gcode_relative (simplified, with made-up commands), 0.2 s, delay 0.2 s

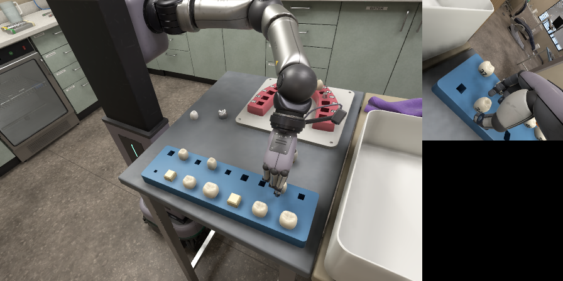R -238 -619 53, 0 0 -100, -100 -5 0, 22, tips 12 15 105, 13 63 105, 5 37 62, -8 34 55. Base. Camera -553 -708 477, 58 46 -67, 52 -84 -13

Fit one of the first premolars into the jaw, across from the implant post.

G91 G1 X0.6 Y-0.3 Z-0.2 A0.0 B0.0 C0.0 S22.0
